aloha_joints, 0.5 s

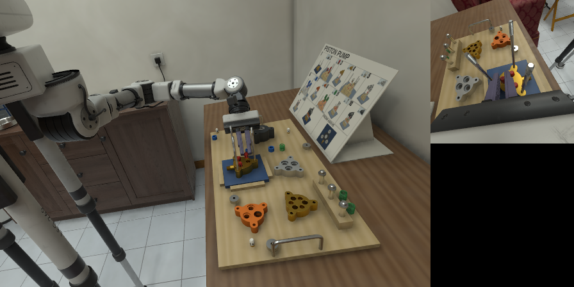R joints -58 79 93 105 50 73 76, 652 -119 92, -34 -72 -60, -91 42 0, 11. Torso joints 601. Base. Camera 377 -665 504, 27 81 -52, 90 -41 -17
[-1.017, 1.383, 1.619, 1.831, 0.875, 1.270, 1.333, 0.10, 0.601, 0.000, 0.000, 0.000]

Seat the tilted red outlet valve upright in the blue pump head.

[-1.008, 1.381, 1.626, 1.822, 0.885, 1.264, 1.334, 0.07, 0.601, 0.000, 0.000, 0.000]
